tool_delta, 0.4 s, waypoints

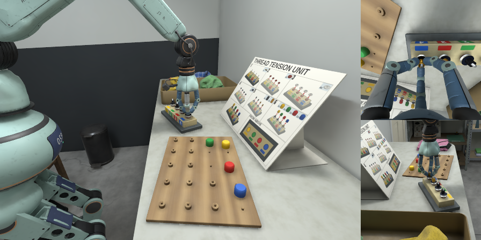R 19 278 682, 0 100 0, 10 0 100, 11, tips 0 -12 146, 13 7 146, -12 7 146. Camera 1118, -2 43 90, 100 5 0

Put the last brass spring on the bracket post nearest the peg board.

R500500489500500501523t500487500i511506500m489506500
